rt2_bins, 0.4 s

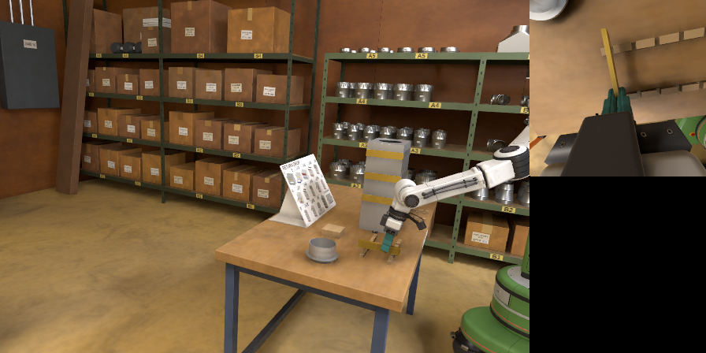R 881 -251 56, 9 -19 -98, -90 -43 0, 6. Base. Camera 2038 518 604, -59 -77 -22, -80 60 4

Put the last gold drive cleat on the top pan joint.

0 128 128 128 128 128 128 255 126 127 128
